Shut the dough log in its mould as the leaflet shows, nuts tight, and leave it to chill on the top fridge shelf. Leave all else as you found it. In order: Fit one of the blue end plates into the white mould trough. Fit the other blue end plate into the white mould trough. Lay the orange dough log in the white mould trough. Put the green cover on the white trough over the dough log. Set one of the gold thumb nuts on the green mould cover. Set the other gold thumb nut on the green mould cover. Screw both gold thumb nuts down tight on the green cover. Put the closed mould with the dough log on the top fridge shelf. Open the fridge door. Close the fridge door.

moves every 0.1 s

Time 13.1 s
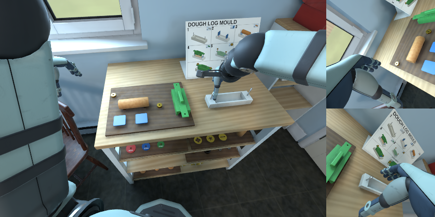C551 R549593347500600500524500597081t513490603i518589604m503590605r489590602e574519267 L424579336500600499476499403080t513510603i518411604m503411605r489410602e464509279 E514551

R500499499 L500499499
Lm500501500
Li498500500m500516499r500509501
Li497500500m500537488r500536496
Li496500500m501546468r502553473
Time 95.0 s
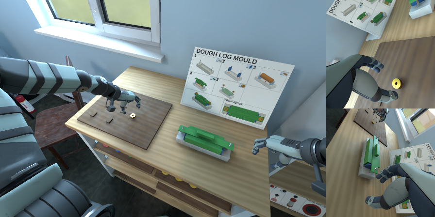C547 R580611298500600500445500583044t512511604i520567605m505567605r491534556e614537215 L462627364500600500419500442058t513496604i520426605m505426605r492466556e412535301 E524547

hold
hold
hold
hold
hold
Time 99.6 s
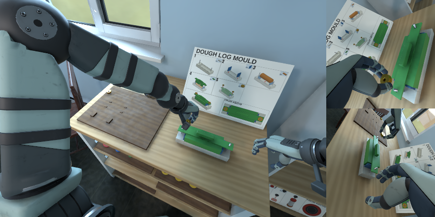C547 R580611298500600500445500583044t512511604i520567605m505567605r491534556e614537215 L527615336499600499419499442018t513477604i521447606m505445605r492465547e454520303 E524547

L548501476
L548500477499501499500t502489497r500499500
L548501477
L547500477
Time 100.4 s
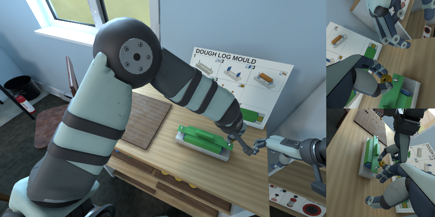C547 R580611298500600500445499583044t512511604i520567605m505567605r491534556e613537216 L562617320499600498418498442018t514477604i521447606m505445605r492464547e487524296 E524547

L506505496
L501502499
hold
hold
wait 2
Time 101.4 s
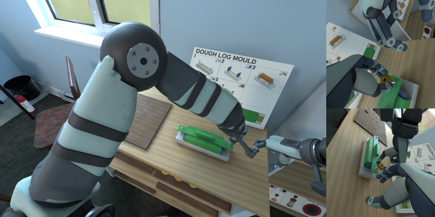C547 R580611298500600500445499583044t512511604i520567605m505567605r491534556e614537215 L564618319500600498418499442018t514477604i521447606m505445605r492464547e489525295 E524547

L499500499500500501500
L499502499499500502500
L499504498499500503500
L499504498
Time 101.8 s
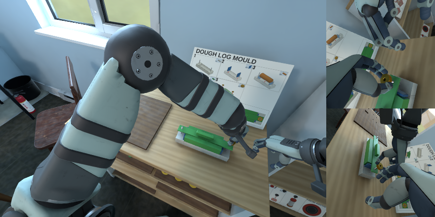C547 R580611298500600500445499583044t512511604i520567605m505567605r491534556e614537215 L564620318497600498418496442018t514477604i521447606m505445605r492464547e491526295 E524547

L499504499
L498505499
L498505499500500500500
L499505499
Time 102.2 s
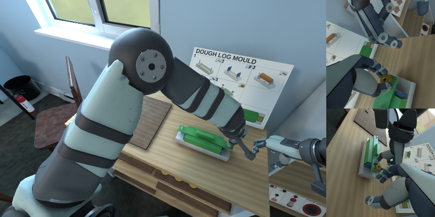C547 R580611298500600500445499583044t512511604i520567605m505567605r491534556e614537215 L564622318496600497419495442018t514477604i521447606m505445605r492464547e492527295 E524547

L499504499
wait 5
Lm500505499
hold
hold
Lt500493498i499504499m500503499
Lt500498500i500501500m500501500
Lt500501500i500499500m500499500
L499498499
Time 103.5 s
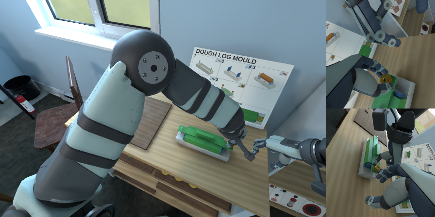C547 R580611298500600500445499583044t512511604i520567605m505567605r491534556e614537215 L564623318496600497419495442021t513479605i521446606m505443606r492464547e492528296 E524547

L499493499t500501500i500499500m500499500
L497485500500499500500i500499500m500499500
L491475504500498500500t500504500i500496500m500496500
L482470510500497500500t500507500i500491500m500493500r500501503
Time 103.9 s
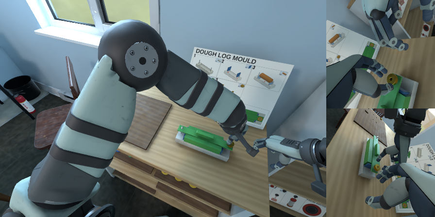C547 R580611298499600500445499583044t512511604i520567605m505567605r491534556e613537216 L562615319496600497420495441026t513481605i521443606m505440606r492464547e489524294 E524547

L469479519500495500500t500510500i499488500m500491500r500502505
L458493526500494500500t500511500i499488500m500490500r500502506
L454500529500493500500t499511500i499489500m500489500r500501505e468497515
L454501529500492500500e468498515
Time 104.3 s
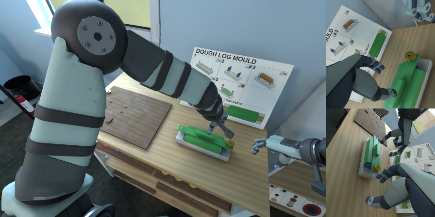C547 R580611298500600500444499583044t512511604i520567605m505567605r491534556e614537216 L545612330496600497426495433053t513494605i520428606m505428606r492466554e476519298 E524547

L454501528501492500500t500504500r500500502e468499512
L455501527501493500500e469499510
L455501528501493500500
L454501529501492500500
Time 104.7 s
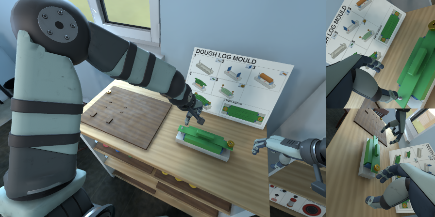C547 R580611298500600500444499583044t512511604i520567605m505567605r491534556e614537215 L526613342497600498433496425057t513496605i520426606m505425606r492466555e462519302 E524547

L454501528500492500500
L454500528500493499500
L454501528501493500500
L454501528501492500500
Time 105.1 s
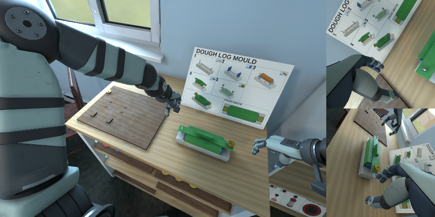C547 R580611298500600500444499583044t512511604i520567605m505567605r491534556e614537215 L507614354498600498442497419057t513496605i520426606m505425606r492466555e449520304 E524547

L455500528501492500500
L454501528500492500500
L454501528500493500500
L454501528501493500500
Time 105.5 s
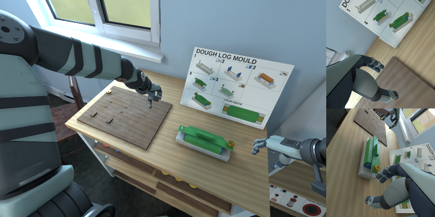C547 R580611298500600500444499583044t512511604i520567605m505567605r491534556e614537215 L490615365498600498450497413057t513496605i520426606m505425606r492466555e437523305 E524547

L455500528501492500500e477512503
L456500527501492500500
L455501527500492500500
L455501528501493500500
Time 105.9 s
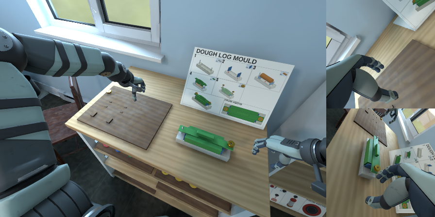C547 R580611298500600500445499583044t512511604i520567605m505567605r491534556e614537215 L468615379499600498462498408057t513496605i520426606m505425606r492466555e428528305 E524547

L455501527501493500500
L456501527501493500500
L456500527501492500500
L456500527500492500500
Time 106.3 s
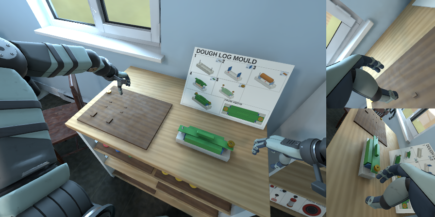C547 R580611298500600500445500583044t512511604i520567605m505567605r491534556e614537215 L449616391499600499472499404057t513496605i520426606m505425606r492466555e423533307 E524547

L456500527501493500500
L456502527501493500500
L458504526501493499500
L460508524501494500500
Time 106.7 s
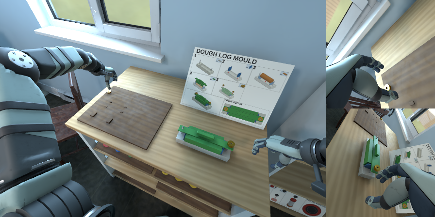C547 R580611298500600500445500583044t512511604i520567605m505567605r491534556e614537215 L430618403500600499482499402057t513496605i520426606m505425606r492466555e422541312 E524547

L466515520
L473520516500499500500
L481519512
L487514508
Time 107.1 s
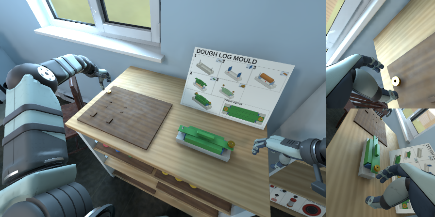C547 R580611298500600500445500583044t512511604i520567605m505567605r491534556e614537215 L420626409500600499484499401057t513496605i520426606m505425606r492466555e423553317 E524547

L494506503
L498501499
hold
hold
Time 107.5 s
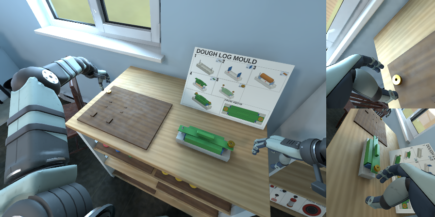C547 R580611298500600500444500583044t512511604i520567605m505567605r491534556e614537215 L418627410500600499484499401057t513496605i520426606m505425606r492466555e423555319 E524547

L500499499
hold
L502504500t500497500i500501500m500503500
L503512502501500500500t500494500i500504500m500507500
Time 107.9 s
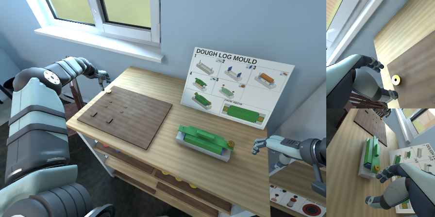C547 R580611298500600500445500583044t512511604i520567605m505567605r491534556e614537215 L419629411500600499484499401055t513495605i520427606m505427606r492466555e423556319 E524547

L503520503t500491500i500507500m500510500
L503524502t500489500i500509500m500511500
L502521500t500496500i500509500m500505500
L501514499t500497500i500504500m500504500
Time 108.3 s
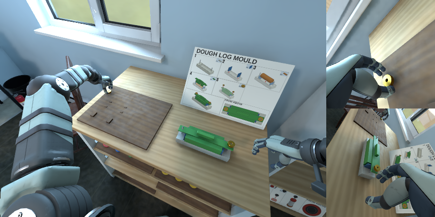C547 R580611298500600500445500583044t512511604i520567605m505567605r491534556e614537215 L419638412500600500484500401035t513486605i520437606m505437606r492466555e425563321 E524547

L500507499t500500499i500502499m500502499
Lt500492499i500505499m500505499r500500499
Lt500499500i500501500m500500499r500500501
Lt500498500i500501500m500501500
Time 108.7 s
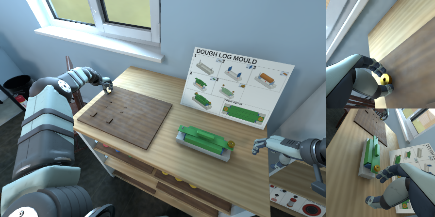C547 R580611298500600500444500583044t512511604i520567605m505567605r491534556e614537215 L419639412500600500484500401029t513482604i520440605m505440605r492466555e425565322 E524547

Lt500501500i500499500m500498500r500500501
hold
L501498498
L502498498
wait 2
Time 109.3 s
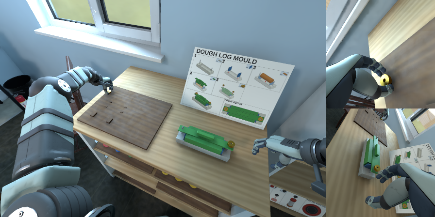C547 R580611298500600500445500583044t512511604i520567605m505567605r491534556e614537215 L420639412500600500484500401030t513482604i520439605m505439605r492466556e425564321 E524547

hold
Lt500497500i500503500m500503500
Lt500496500i500505500m500504500
Lt500496500m500504500
Lt500496500i500505500m500504500
Li500505500m500504500
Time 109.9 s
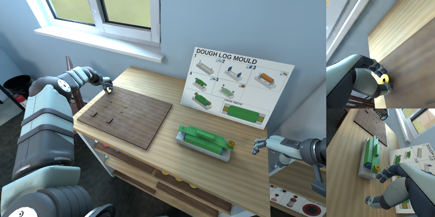C547 R580611298500600500444500583044t512511604i520567605m505567605r491534556e614537215 L420639412500600500484500401022t513479604i520445605m505443605r492466556e425564321 E524547

Lt499502500i500505500m500499500
Lt499500500i500502500m500501500
Lt500494499i500501499m500502499r500500499
Lt501489498i500502499m500504499r500500497
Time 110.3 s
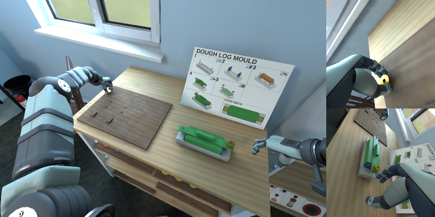C547 R580611298500600500444500583044t512511604i520567605m505567605r491534556e614537215 L420639412500600500484500401021t512479604i520447605m505444605r492466556e425564321 E524547

Lt501494499i500501500m500502500
L500496498t501494499i499502499m500503499r500500498
L500493498i499503499m500504499r500500498
L503484496t501493498r500500498
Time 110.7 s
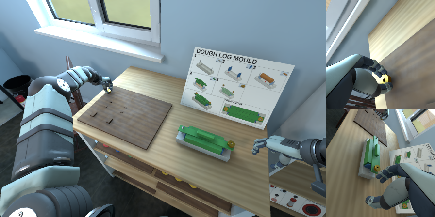C547 R580611298500600500444500583044t512511604i520567605m505567605r491534556e614537215 L420638412500600500484500401019t513477604i520447605m506444605r492466553e425563321 E524547

L506471494t501492498i500504499m500505498r500500498
L515467487501499500500r500500498
L527471478
L537480471500499500500r500500498e496465484
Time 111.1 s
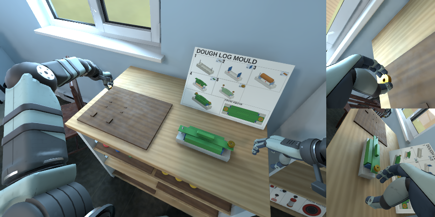C547 R580611298500600500444500583044t512511604i520567605m505567605r491534556e614537215 L426627407500600501485501401018t513477604i520448605m506444605r492466550e423550316 E524547

L541488468t500492498r500499498e498472485
L543492467499499500500t500491498i499504499m499506499e502476488
L543494467t501489497i499505499m499506498r500499499
L543494467r500499499
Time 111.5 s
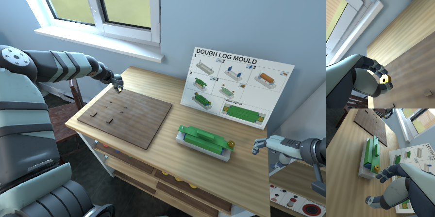C547 R580611298500600500444500583044t512511604i520567605m505567605r491534556e614537215 L445623394500600500486500401018t513477604i520448605m505444605r492465548e423538310 E524547

L543494467500499500500
L543493467m500506498r500499499
L542494467
L543494467499499500500t500491498i499504499m500505498
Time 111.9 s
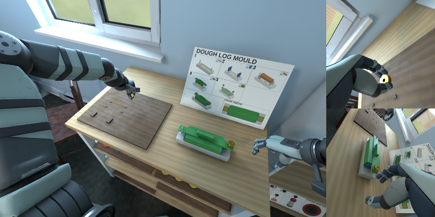C547 R580611298500600500444500583044t512511604i520567605m505567605r491534556e614537215 L461621382500600501487501401017t514477604i520448605m505444605r492464547e428530307 E524547

L543494468t500493498i499503499
L543494468
L543494467500499500500m500504499e529488498
L543493467
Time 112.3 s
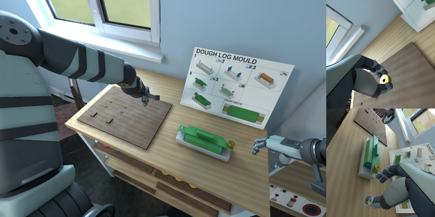C547 R580611298500600500445500583044t512511604i520567605m505567605r491534556e614537215 L479619368499600500488500401018t513478604i520448605m505445605r492464547e440524306 E524547

L542494467
L542495467
L543494467499499500500
L543495467m500505498
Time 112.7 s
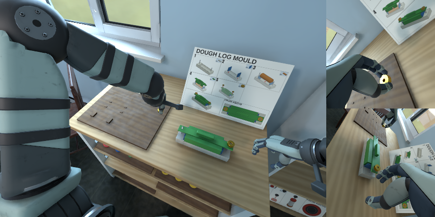C547 R580611298500600500444500583044t512511604i520567605m505567605r491534556e614537215 L500616353499600500490500401018t513477604i520448605m505444605r492464547e455519303 E524547

L542497467t500492498
L538501470500499500500t500490498i500504499
L532506475500498500500t500492498i500503499
L523508482
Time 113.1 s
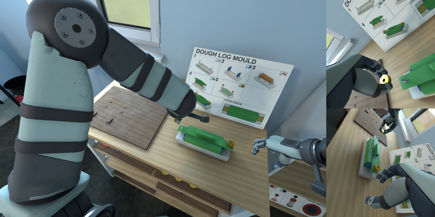C547 R580611298500600500445499583044t512511604i520567605m505567605r491534556e614537216 L516616341499600500492500400018t513477604i520448605m505444605r492464547e472518298 E524547

L512507490t500491498i499504499
L504504496
L500501499500500499500
Lt501491498
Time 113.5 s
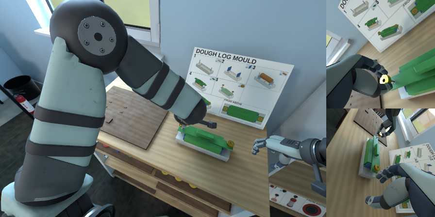C547 R580611298500600500445499583044t512511604i520567605m505567605r491534556e614537215 L520618338499600500492500400018t513477604i520448605m505444605r492464547e476519297 E524547

hold
Lt501492498i500503499
hold
hold
L497500500i499503499
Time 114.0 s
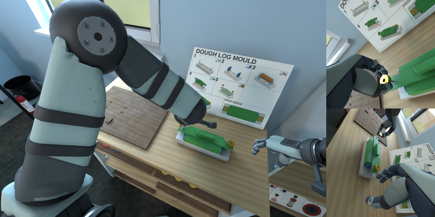C547 R580611298500600500444499583044t512511604i520567605m505567605r491534556e614537215 L520619338499600500492500400018t513477604i520448605m505444605r492464547e476519297 E524547

hold
L497500500
hold
hold
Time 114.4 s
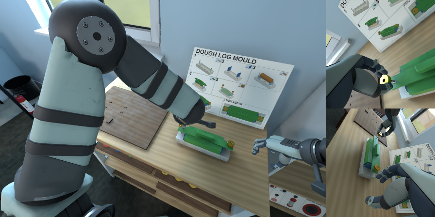C547 R580611298500600500444499583044t512511604i520567605m505567605r491534556e614537215 L519619338499600500492500400018t513477604i520448605m505444605r492464547e476519298 E524547

hold
L500501499500500501500
L502502499501500502500
L502503499501500502500
L502503499501500502500
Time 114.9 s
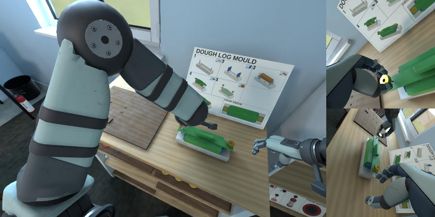C547 R580611298500600500445499583044t512511604i520567605m505567605r491534556e614537215 L520620338497600501492500400018t513477604i520448605m505444605r492464547e478520297 E524547

L500504499
L499504499
L499504499
L499504499
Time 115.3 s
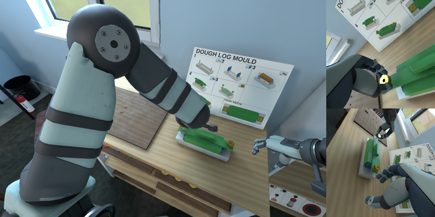C547 R580611298500600500445499583044t512511604i520567605m505567605r491534556e614537215 L521622338496600501492501400018t513477604i520448605m505444605r492464547e480521297 E524547

L499504500
L499504500
hold
L499500499
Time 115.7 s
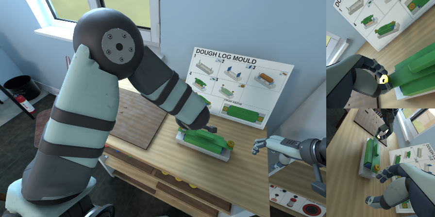C547 R580611298500600500444499583044t512511604i520567605m505567605r491534556e614537215 L521623338496600501492501400018t513477604i520448605m505444605r492464547e481522298 E524547

L499500499
hold
R498499500t500501500i500499500m500499500 Lt501494499i500502500m500504499
R495501504500497500500 Lt500498500i500501500m500502500
R491503511500493500500 Lt500501500i500500499m500499500
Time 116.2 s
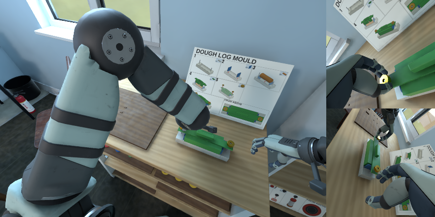C547 R579611299499600500442499581043t512511604i520567605m505567605r491534556e614537217 L521623338496600501492501400019t513478604i520448605m505444606r492464547e481522298 E524547

R485505518500489500500 Li500499500
R480506524500486500500 Lt500501500
R478507527500484500500 Lt500501500i500499500m500499500
R479508526500484499500 Lt500503500i500497500m500497500
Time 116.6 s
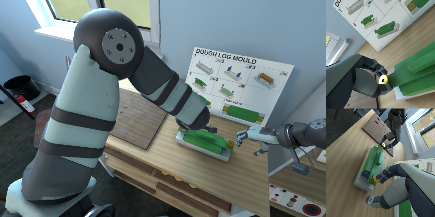C547 R572614310500600500426500567042t512512604i520567605m505567605r491534556e610536231 L521623338496600501492501400022t513479604i520447605m505442605r492464547e481522298 E524547

R480509524501486500500 Lt500506500i500492500m500493500r500501502
R482510521501487500500 L498499499501499500500i500491500m500495500r500501504
R486509516500490500500 L498499499501490500500t500503500r500501504
R490507511500492500500 L499499499501478499500r500501505
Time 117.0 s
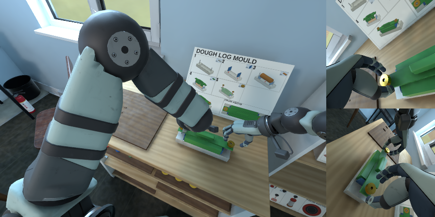C547 R565618318500600500416500554042t512512604i520567605m505567605r491534556e605538245 L521623338496600501503502400034t513484604i520438605m505437605r492465551e483523297 E524547

R495503506501487500500 L500500499501464499500r500501504
R499500501501479500500 L500500499502452499500r500501504
R500500499500467500500 L500500499502446499500
R499501499500456499500 L500500499502447499500e533535501
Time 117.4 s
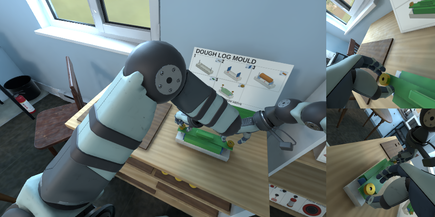C547 R564619319500600500402500517042t512512604i520567605m505567605r491534556e599539253 L521623339496600501567504426034t513484604i520437605m505437605r492466555e496531295 E524547

R498500500500451499500 L499500499502456499500e524535506
R497499500500450500500 L497500499501467499500
R497499499500450500500 L497499498501482500500e511519503
R498499498500450499500
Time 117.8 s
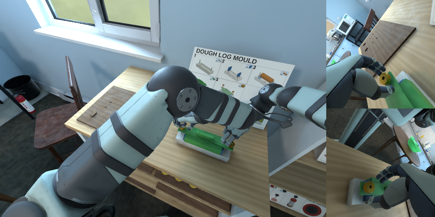C547 R564619319500600501416500446042t512512604i520567605m505567605r491534556e585541266 L521623338496600502591505459034t513484604i520437605m505437605r492466556e504541296 E524547

R499499498500450499500 L499500498500500500500
R499499498499451500500
R499500499499460500500
R499500499500470499500 L499499500500500500500
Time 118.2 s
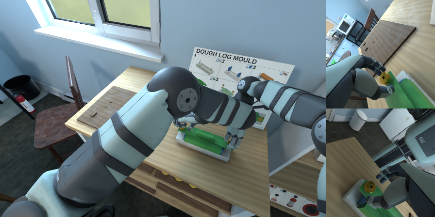C547 R565619319500600500466500406042t512512604i520567605m505567605r491534556e569544275 L521623338496600501591504459034t513484604i520437605m505437605r492466556e504542296 E524547

R499500499500483499500
R499499498
hold
hold
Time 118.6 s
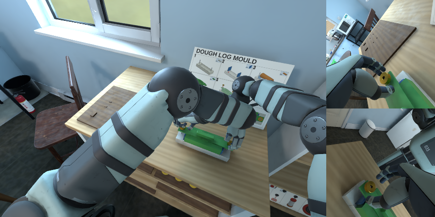C547 R564619319500600500475500403042t512512604i520567605m505567605r491534556e564544276 L521623338496600501591504459034t513484604i520437605m505437605r492466556e504542296 E524547

R500500499
hold
R499502498t500503500i500497500m500497500 L497500499500500499500t500497500i500503500m500504500
R500506495501500501500t500505500i500495500m500495500 L495500500499500497500t500495500i500505500m500505500
R500509494i500495500m500495500 L494500500499500496500m500505500e490493506
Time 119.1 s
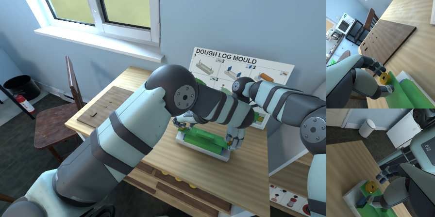C547 R564620318500600500475500403037t513514604i520564605m505564605r491534556e565544276 L520623338498600501591502459029t513482604i520440605m505440606r492466556e502541298 E524547

R499510496t500504500i500495500m500495500e503508503 L496500500499500497500t500496500i500505500m500505500e495495502
R498509497t500504500i500495500m500495500e503510504 Lt500496500i500505500m500505500e499500500
R500504498t500504500i500495500m500495500 Lt500501500i500505500m500506500
Rt500504500i500495500m500495500 L499499499i500505500m500506500
